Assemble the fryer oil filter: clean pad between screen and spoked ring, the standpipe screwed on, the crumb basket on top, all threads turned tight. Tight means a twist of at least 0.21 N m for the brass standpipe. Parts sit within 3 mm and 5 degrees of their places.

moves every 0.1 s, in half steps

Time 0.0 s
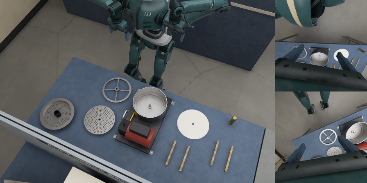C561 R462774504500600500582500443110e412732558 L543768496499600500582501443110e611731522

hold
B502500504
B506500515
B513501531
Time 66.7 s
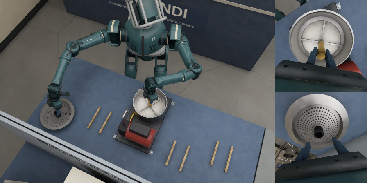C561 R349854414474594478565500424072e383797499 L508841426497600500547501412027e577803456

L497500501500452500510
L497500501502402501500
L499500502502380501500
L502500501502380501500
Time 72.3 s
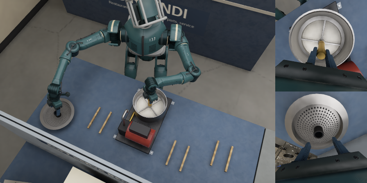C561 R349855414474594478565500424072e383796499 L508841425496600500547502412027e576809455

L499500504500502500500
hold
hold
L500502500
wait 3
L500502500500500500500
hold
hold
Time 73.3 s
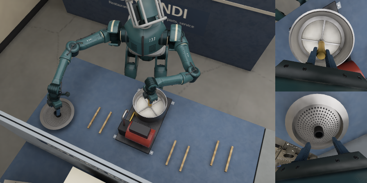C561 R349854414474594478565500424072e383797499 L508841425496600500546502411027e575811455

hold
L499502502502450501510e509466503
L499500502504402501500e515456506
L501498503504382501500
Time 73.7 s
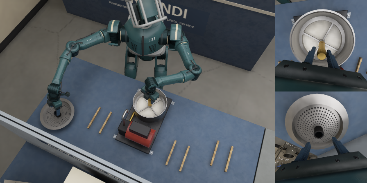C561 R349854414474594478565500424072e383796499 L508841426496600500581503441037e577806456

L502500501504382501500
L501500498502382501500
L500500500502382501500
L499500502504382501500
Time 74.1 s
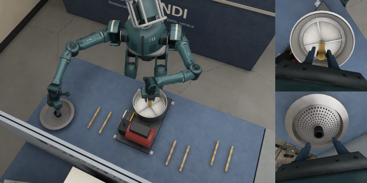C561 R349854414474594478565500424072e383797499 L508841426496600499599504513037e577805456

L500500500504382501500e501488503
L501500498504382501500
L500498500504382501500
L500498500504382501500
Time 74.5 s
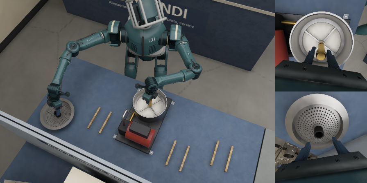C561 R349854414474594478565500424072e383797499 L508841426496600500543502590037e577803456

L500500500504382501500
L500500500504382501500
L500500500504382501500
L500500500503382499500
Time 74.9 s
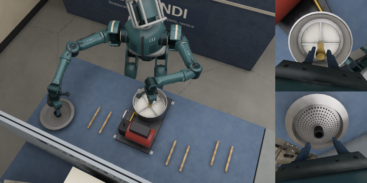C561 R349854414474594478565500424072e383797499 L508841426496600500458498591037e577802456

L500500500503384499500
L500500500504384501500
L502500501504382501500
L502500501504382501500
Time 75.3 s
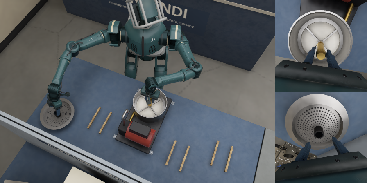C561 R349854414474594478565500424072e383797499 L508841426497600500404497527037e577801457

L500500500502382501500e503484503
L498500499504382501500
L500500500504390501500
L500500500503430499500
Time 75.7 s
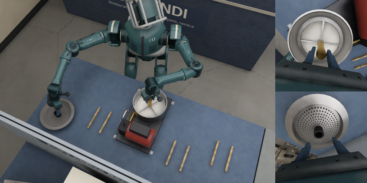C561 R349854414474594478565500424072e383797499 L508841426496600500414497448037e578799457

L500500500
L500500500500496500500
L500500500
hold
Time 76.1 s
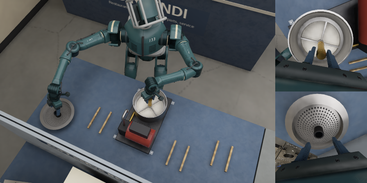C561 R349854414474594478565500424072e383797499 L508841426496600500417497444037e578798457

L497500501500510500473
L500500500500550500500
L500500500498594499500
L501500498496614500500
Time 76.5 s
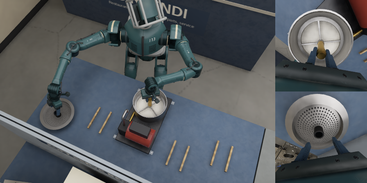C561 R349854414474594478565500424072e383797499 L508841426497600501401497487028e577799457

L499500497496618500500
L499500497496620500500
L498500499497620501500
L496500499497620501500
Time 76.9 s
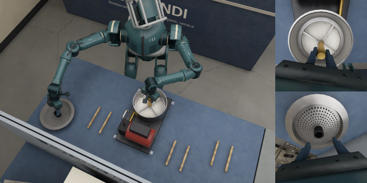C561 R349854414474594478565500424072e383797499 L509841426497600501427497569027e577801457

L496500499496620500500
L496500499496618500500
L496500500496620500500
L496500500496620500500
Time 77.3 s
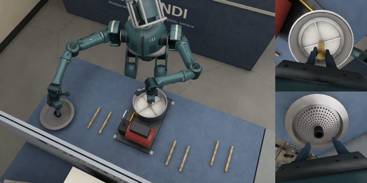C561 R349854414474594478565500424072e383797499 L509841426498600501496499600027e577803456

L496500500496620500500
L495500502495620502500
L495500502495620502500
L495500502495620502500
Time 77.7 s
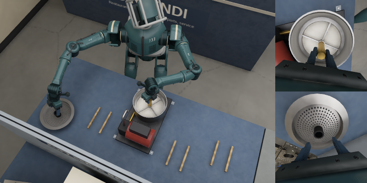C561 R349855414474594478565500424072e383797499 L509842425498600501582502558027e577804456

L495500502495620502500
L496500505495620502500
L496500505497620503500
L496500505497620501500
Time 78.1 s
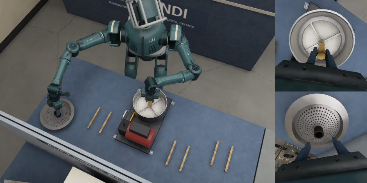C561 R349855414474594478565500424072e383797499 L508842425497600500596503474027e576805456

L498500506497618501500
L499500504497612501500
L499500504497600501500
L500500504498564499500e500514500
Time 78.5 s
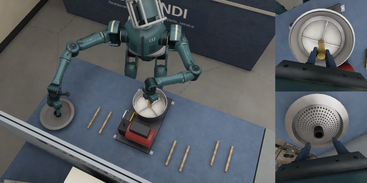C561 R349854414474594478565500424072e383797499 L508842425496600500551502414027e576806456

Re500498500 L500500504500526500500
Le500506500
hold
hold
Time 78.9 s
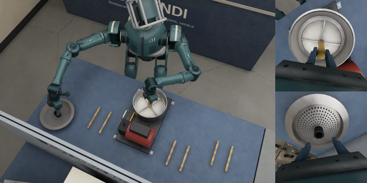C561 R349855414474594478565500424072e383798499 L508842425496600500546502411027e576808456

L500486500500500500500
hold
hold
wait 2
L501492503502450501510e506470502
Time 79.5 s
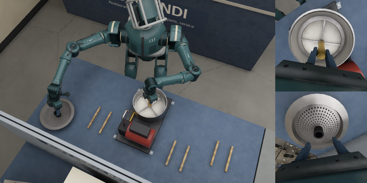C561 R349854414474594478565500424072e383798499 L508842425496600500549502413027e576808456

L501498503502404501500e508468503
L501500503504386501500
L501510503506384500500
L500504500506384500500
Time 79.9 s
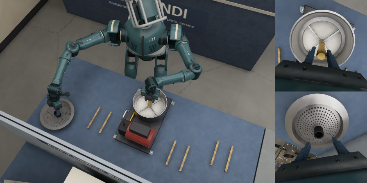C561 R349855414474594478565500424072e383797499 L508841426496600500595503469037e577803456

L501502503504386501500
L501502503504384501500e505488504
L500502500504384501500
L500500500504384500500
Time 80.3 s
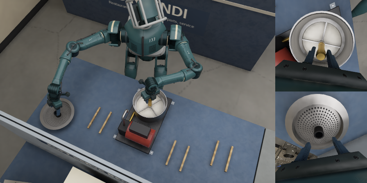C561 R349855414474594478565500424072e383797499 L508842426496600500586503552037e578802457

L500498500504386501500
L500500500504386501500
L500500500504384501500
L500500500503384499500
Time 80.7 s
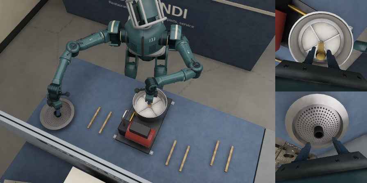C561 R349854414474594478565500424072e383797499 L508842426496600500517500599037e578801457

L500500500503384499500
L500500500504384501500
L500500500504386501500
L500500500504386501500
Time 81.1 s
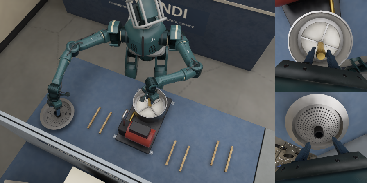C561 R349854414474594478565500424072e383797499 L508842426496600500429497571037e578800457

L500500500502384501500
L500500500503384499500e501486503
L500500500504384500500
L500500500504384501500
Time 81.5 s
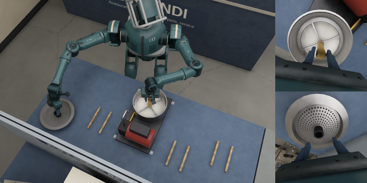C561 R349854414474594478565500424072e383797499 L508842426496600500400497492037e578797457

L500502500504392501500
L500500500502432501500
hold
hold
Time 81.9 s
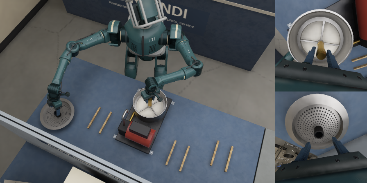C561 R349854414474594478565500424072e383797499 L508842426496600500412497453037e578796458

L500500500500500500500
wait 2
L500500500498548499473
L500500500498596499500
L500500500496616499500
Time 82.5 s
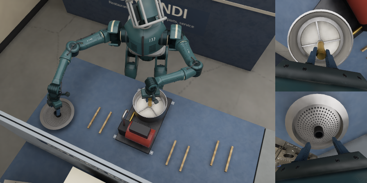C561 R349854414474594478565500424072e383797499 L508842426496600500401496485028e578797457

L500500500496616500500
L500500500496616500500
L498500499497618501500
L498500499497618501500e502500501
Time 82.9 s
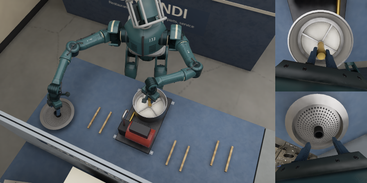C561 R349854414474594478565500424072e383797499 L508842426496600500425497566027e578800457

L498500499496616500500
L498500499496616500500
L497500501496616499500
L497500501496616500500
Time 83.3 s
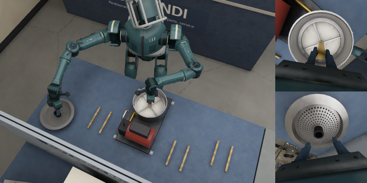C561 R349854414474594478565500424072e383797499 L509842426496600501511499599027e578800457

L497500501494618500500
L497500501494618500500
L497500501494618500500
L497500503495618502500
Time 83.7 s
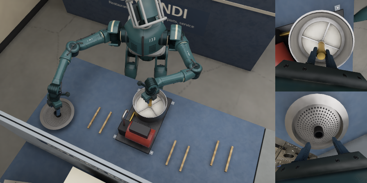C561 R349855414474594478565500424072e383797499 L509842425497600501577501564027e577802456

L497500503495616502500
L497500503495618502500
L500500500500482500500
hold
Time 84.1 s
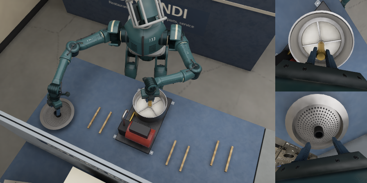C561 R349854414474594478565500424072e383797499 L508842426499600501596501527028e576803456

hold
hold
hold
L500500500501512503500
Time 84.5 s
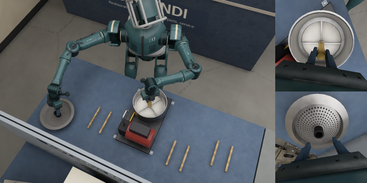C561 R349854414474594478565500424072e383797499 L508842426498600501594501533027e576803456

L500500500501524503500
L500500500499522502500
hold
hold
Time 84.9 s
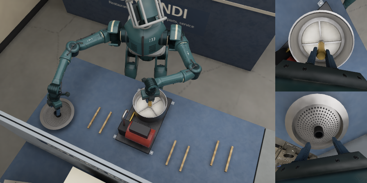C561 R349854414474594478565500424072e383797499 L508842426498600502597502524028e576803456

R490524498 L500500500499502502528
R482548496
R484558496
R491554497 L500496500
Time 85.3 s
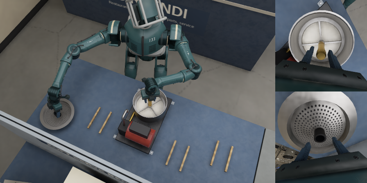C561 R346864414474594478565500424072e384801497 L508842426497600502597502523052e577803456

R494548498 L500474500
R498540499 L502452501
R500522500 L508436501e499450508
L520432503e510440514
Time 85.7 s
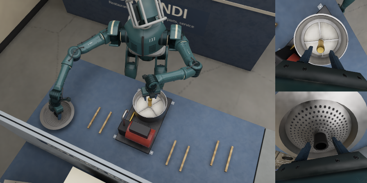C561 R346871413474594478565500424072e384805496 L510831426497600501597503522056e576797457

R499500502 L555448512e546448526
L590472521501500498500e579474534
L611488524e594498539
L616496526e598508547
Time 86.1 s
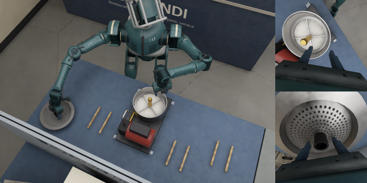C561 R346871414474594478565500424072e384805496 L529825430498600501597502522056e591791464

L617498529
L617498529
L617500529503500499500
L616500526
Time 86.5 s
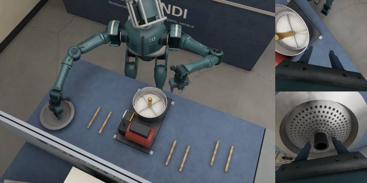C561 R346871414474594478565500424072e384805496 L551825436497600501597502522056e610795476

L608500525501500496500
L596500523
L573498516
L552500511
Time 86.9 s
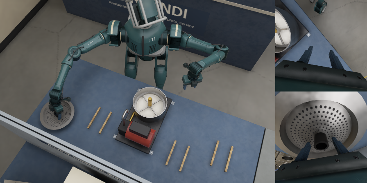C561 R346871414474594478565500424072e384805496 L571825440498600501597501522056e622799489

L526500505
hold
hold
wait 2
R500500500500500500460
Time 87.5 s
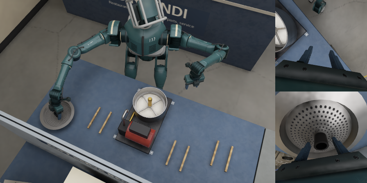C561 R346871414474594478565500424072e384805496 L575825441499600502597501522056e623800490

R500500500500500500460
R500500500500500500460
R500500500500500500464
hold
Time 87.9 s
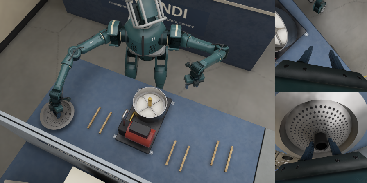C561 R346871414474594478565500424043e384805496 L575825441499600502597501522056e623800490

hold
hold
hold
R502476501
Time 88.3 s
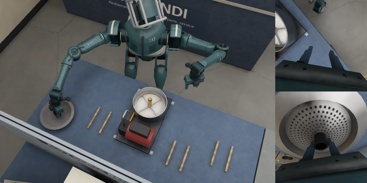C561 R346871414474594478565500424042e384805496 L575825441499600502597501522056e623800490

R510448502501498498500
R536428507500492500500
R563426515500484500500
R585430519500478500500
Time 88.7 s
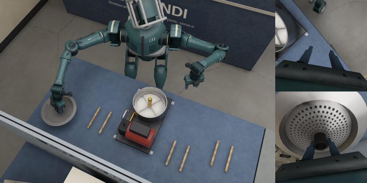C561 R355857416476594476571500429042e381798501 L575825441499600502597501522056e623800490

R595436520500476500500
R601440522500476500500e488464538
R601440522501476498500e493468530
R601438522501476498500e497470525
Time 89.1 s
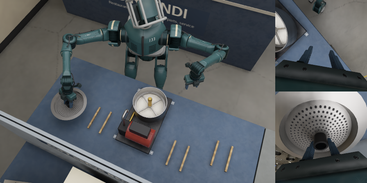C561 R376844420481594472582500443042e378791510 L575825441499600502597501522056e623800490

R601438522500476500500e500474517
R602440523500474500500e504474512
R602442523500474500500e508472507
R606448524501474498500e511472500
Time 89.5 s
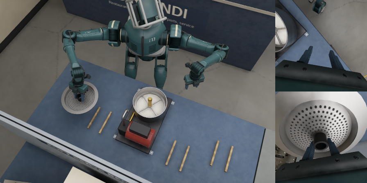C561 R397832425486594469591500459042e378785513 L575825441499600502597501522056e623800490

R609454523501474498500e513474494
R611462524500474500500e517474489
R612470525500474500500e520474486
R616480528500476500500e524474481
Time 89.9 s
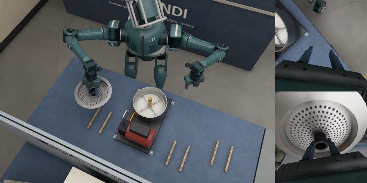C561 R418826430491594467597500475042e382780511 L575825441499600502597501522056e623800490

R616488528500476500500e528476476
R614494525500474500500e532476471
R615498523501474498500e538476467
R616500520501476498500e544476461
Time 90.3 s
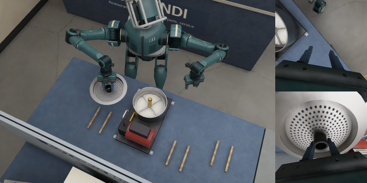C561 R446825436498594466600500495042e389774505 L575825441499600502597501522056e623800490

R617500513500476500500e553478456
R617498501500474500500e561480450
R616500492501474498500e569486447
R613502482501474498500e576490445
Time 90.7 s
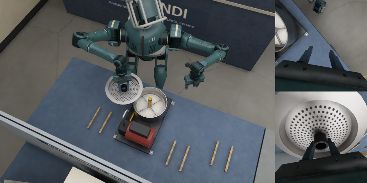C561 R471825436505594467599500514042e402770494 L575825441499600502597501522056e623800490

R612502473500474500500e582498445
R611502466500476500500e586504446
R609504464498476499500e588510452
R604502462498476499500e588514458
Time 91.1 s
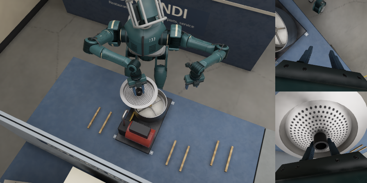C561 R495827429511594469595500532042e420771483 L575825441499600502597501522056e623800490

R597502463498478499500e583518465
R575500470498484499500e567516474
R552500481498488499500e546512485
R523498489e524506494
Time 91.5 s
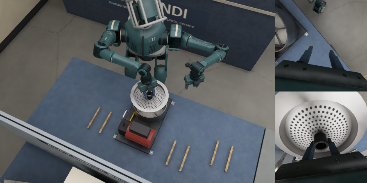C561 R509827423514594470590500543042e435774477 L575825441499600502597501522056e623800490

R506498496e507502498
hold
hold
hold
R498510499
